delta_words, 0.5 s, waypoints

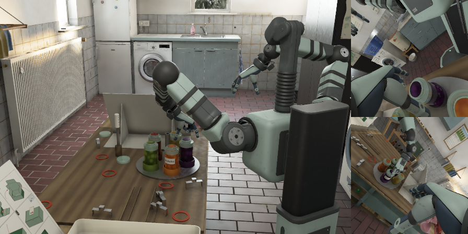R 299 387 1522, 1 100 0, -97 1 23, 81, tips 13 -10 103, 18 89 104, 3 90 105, -11 90 102. L 48 571 1463, 0 100 -1, -95 -1 -30, 61, tips 13 11 103, 13 -89 103, 5 -37 62, -8 -34 55. Base. Camera 720, 0 31 95, 100 0 0

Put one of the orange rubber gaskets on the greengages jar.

R right 0t500500500i500500500 L right 4 up 25 away 13 ccw 6 close 23t500484492i499518490m500500501r500500500 B500500500
